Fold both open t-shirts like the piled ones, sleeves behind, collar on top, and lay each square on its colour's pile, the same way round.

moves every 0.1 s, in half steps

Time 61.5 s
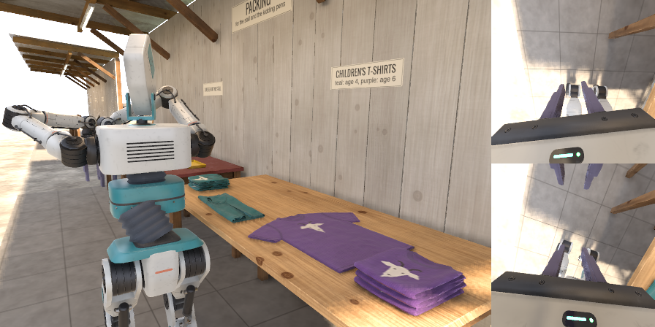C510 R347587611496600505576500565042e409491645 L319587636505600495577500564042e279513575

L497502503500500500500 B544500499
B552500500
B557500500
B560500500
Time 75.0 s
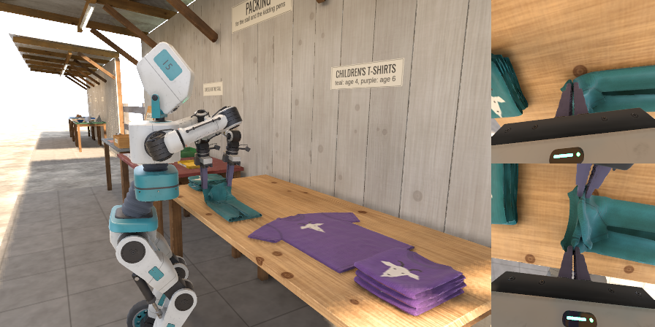C510 R446606671500599513547512412005e482514603 L476606686488599507545512412005e436519737

R519460460507502505500 L519460460507500503500
R520464458507502505500 L520462458509502505500
R520468458507500505500 L520466458509502505500
R521472457507500505500 L523472457507500503500
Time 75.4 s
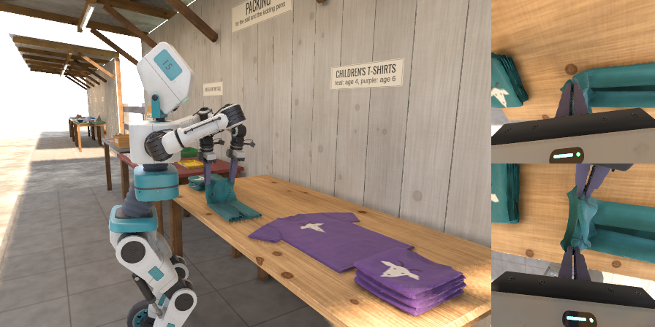C510 R450598661496598520546519413005e486511586 L480598676484598513544519412005e443516725

R521474457507500505500 L523476457507500503500
R521476455507500505500 L523478457507502505500
R521480455505500504500 L523480457507502503500
R519486460505500504500 L519484460506500502500
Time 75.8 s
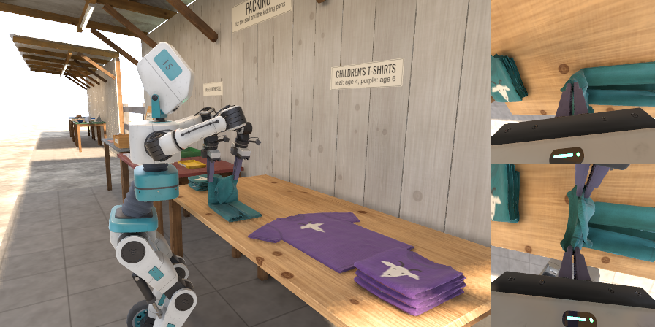C510 R455593651493597525545525414005e486512568 L485593667482597518543525413005e448515711

R517490468503500503500 L515488467506500502500
R512492475503500503500 L512494475
R510494480e493500467 L509496482502502501500
L505498491
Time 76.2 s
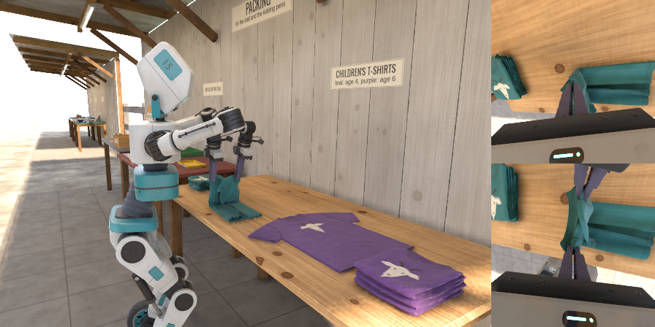C510 R458591646492596527544528415005e485514557 L488591661480596521542527413005e450516702

R501500498
hold
L500500500
hold
R500500500502500501500 L500500500502500501500
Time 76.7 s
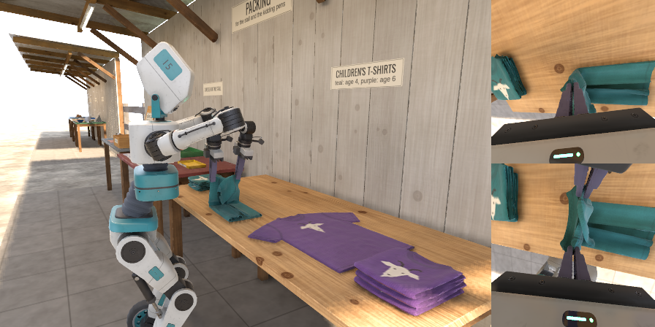C510 R458591646492596527544527415005e485514557 L488591661480596521542527413005e450516702

hold
hold
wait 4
R499500502 L501500503500498500500 B500500499
L500500504 B500500496
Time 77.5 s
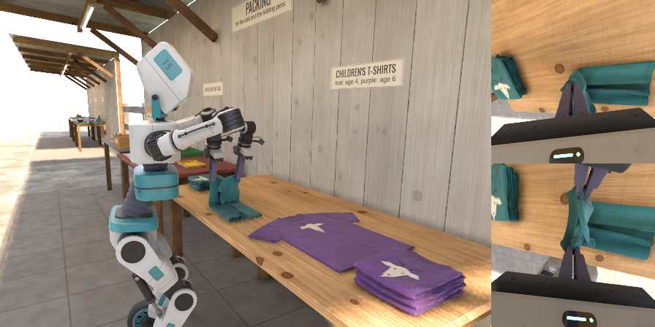C510 R458591646492596527544528415005e485514557 L488591661480596521542528414005e451516702

R499500504500498500500 L500500506 B500500493
R498500506 L497500507500498500500 B500500489
R497500507500498500500 L496500511500496500500 B500500486
R498500510500496500500 L497500514500496500500 B500500484
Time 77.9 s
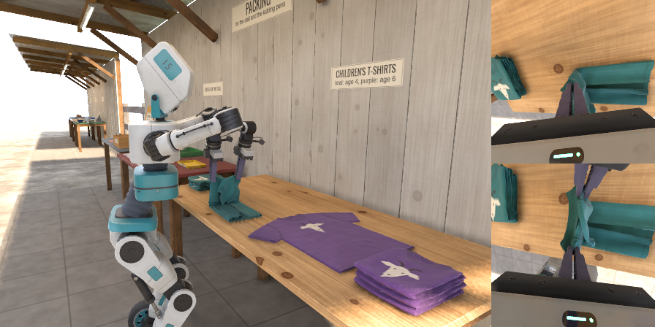C510 R458591645492596527543528414005e483514555 L488591660480596521541528413005e452516702

R498500512500494500500 L495500518500496500500 B500500482
R497500514500494500500 L494500521500494500500 B500500481
R495500518500494500500 L493500525500492500500 B500500480
R495500519502492501500 L492500527502494501500 B500500479
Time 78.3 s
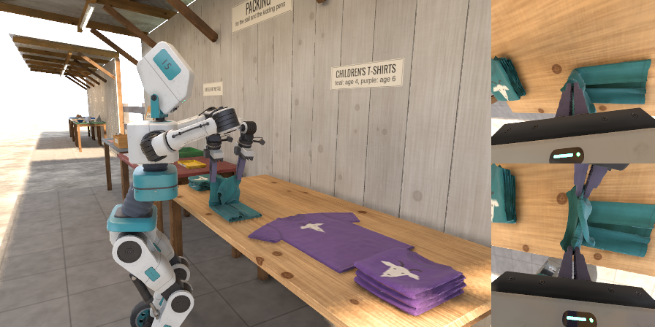C510 R458591644493596527542527413005e480514553 L489591658481596521540527413005e456515702

R497500520502492501500 L492500527502494501500 B500500478
R497500520500492500500 L492500527500492500500 B500500478
R494500521500492500500 L493500529500492500500e489488528 B500500480
R496500522500492500500 L492498531500492500500 B500500482
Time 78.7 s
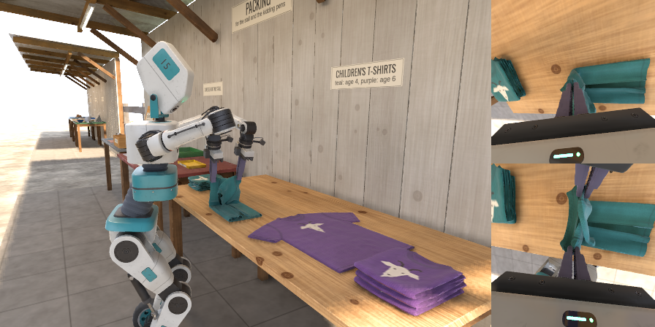C510 R458591644493596527541528413005e476514552 L489592658481596522539528412005e459514703

R497500520500492500500 L491498529500492500500 B500500483
R495500518500494500500 L493500525500492500500 B500500485
R496500516502494501500 L493500523500494500500 B500500488
R497498514502494501500 L494500521502494501500 B500500491
